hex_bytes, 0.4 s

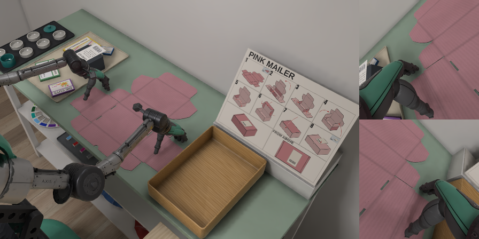R -47 1122 867, -13 98 -15, 65 20 73, 96, tips 15 -12 123, 21 106 124, 4 106 125, -13 107 122, -28 104 102. L -352 1121 1142, -14 98 -15, -65 -21 -73, 96, tips 15 12 123, 21 -106 124, 4 -105 125, -13 -107 122, -28 -104 102. Base. Camera 1947, 0 75 66, 100 0 0

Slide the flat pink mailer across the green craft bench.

80D72D8118008008000008008008008008008008008008008008008008008008007F78D38048008008000008008008008008008007FD7F1808800800800800800800800800800
